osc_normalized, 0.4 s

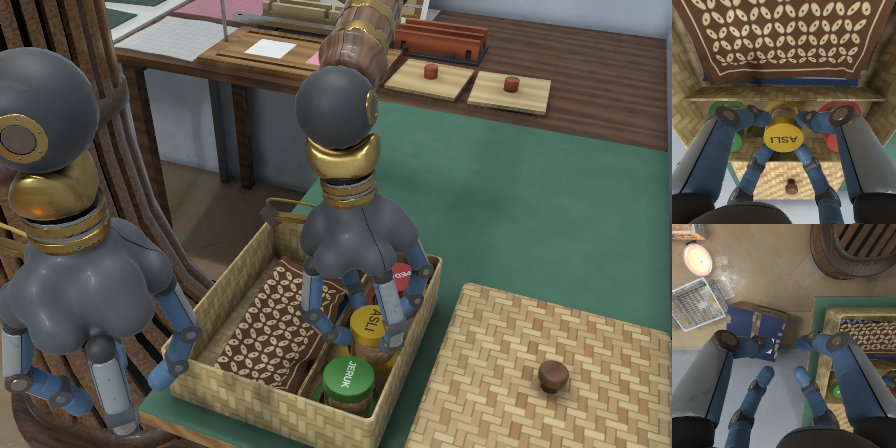R 424 -522 168, 0 0 -100, 75 66 0, 50, tips 0 -35 179, 35 0 179, 0 35 179, -35 0 179. L 600 -277 77, 17 -1 -98, -65 75 -12, 56, tips 0 37 179, 38 0 179, 0 -38 179, -38 0 179. Base. Camera 739 -828 648, -26 76 -60, 95 32 0

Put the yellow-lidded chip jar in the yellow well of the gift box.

[0.000, 0.000, 0.000, 0.000, 0.000, 0.000, 0.49, 0.000, 0.000, 0.000, 0.000, 0.000, 0.000, 0.000, 0.000, 0.000, 0.000, 0.000, 0.000, 0.000, 0.000, 0.000, 0.000, 0.000, 0.000, 0.32, 0.000, 0.039, 0.003, 0.032, 0.000, 0.003, 0.000, -0.032, 0.004, -0.037, 0.000, 0.003, 0.000, 0.000, 0.000]
